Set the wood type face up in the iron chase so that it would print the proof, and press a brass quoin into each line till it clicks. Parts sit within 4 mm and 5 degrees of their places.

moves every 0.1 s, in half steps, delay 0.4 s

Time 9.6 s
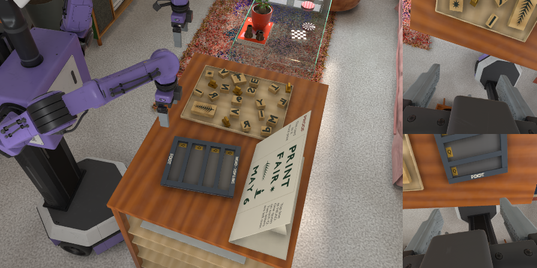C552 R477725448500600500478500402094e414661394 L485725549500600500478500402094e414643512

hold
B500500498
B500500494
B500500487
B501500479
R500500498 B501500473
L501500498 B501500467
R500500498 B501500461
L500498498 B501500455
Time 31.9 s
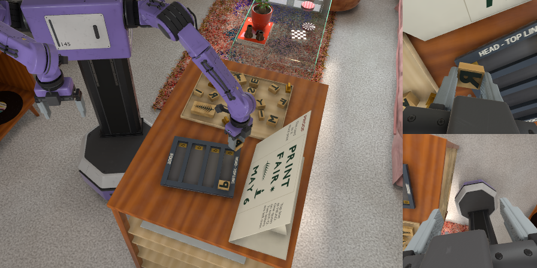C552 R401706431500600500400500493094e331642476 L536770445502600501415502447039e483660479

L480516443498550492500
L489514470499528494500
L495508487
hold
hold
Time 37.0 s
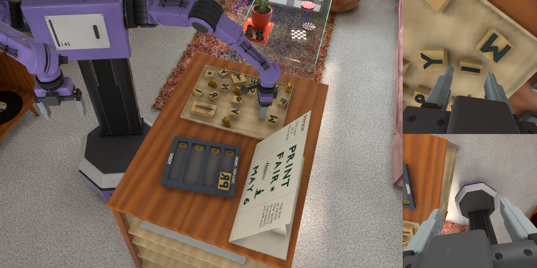C552 R401706431500600500400500493094e331642476 L567781497500600500502500400052e509665496

L500500500500500500460
L500500500500500500460
L500500500500500500490
L500496500500500500490
L500472500500500500490
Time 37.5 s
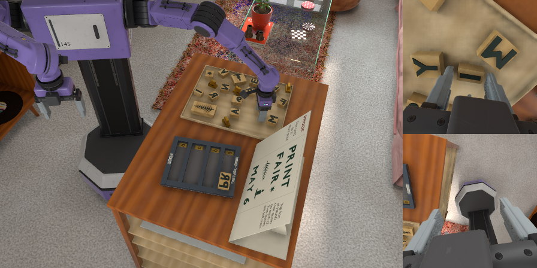C552 R401706431500600500400500493094e331642476 L567783497500600500502500400040e510667497

L498446499500502500500
L493434489500510500500
L484442477500518500500
L472458453500536500500e464470478
L461474431502552500500e460476473
L446488406502570500500e457484467
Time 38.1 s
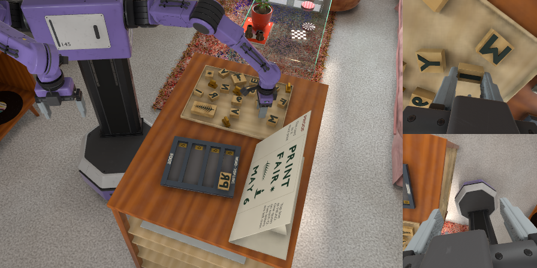C552 R401706431500600500400500493094e331642476 L567776496500600499500499400039e507662497

L436494388500584500500e455488468
L429498377500592500500e455492466
L427498376500594500500e457498467
L426500374502596500500
L428500373503596497500
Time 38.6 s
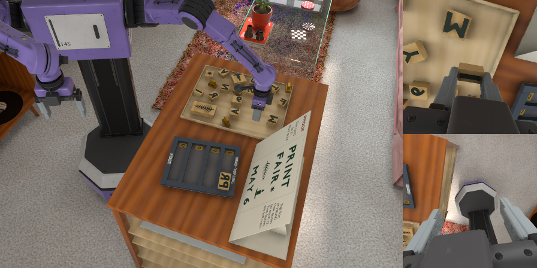C552 R401706431500600500400500493094e331642476 L559770483501600500466500406039e500657493

L428500373502596493500
L431500377502594491500
L434502382500588492500
L442506395500578492500
L455512416500562492500
